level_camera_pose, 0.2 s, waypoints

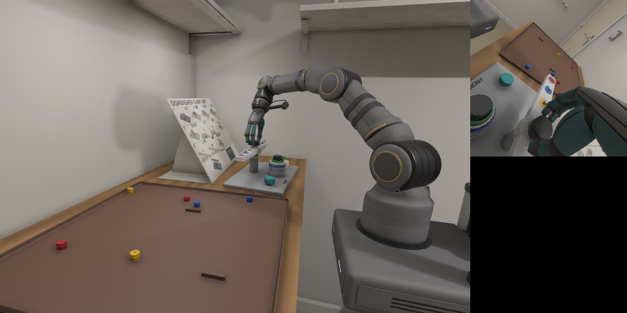R 74 157 900, 0 100 0, -54 0 -84, 38, tips 12 14 104, 20 64 105, 5 64 105. Base. Camera 283, 1 23 97, 100 -3 0
R518539475500600500446500416038t500500500i500500500m500500500 B500500500

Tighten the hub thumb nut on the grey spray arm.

R518539475500600500446500416037
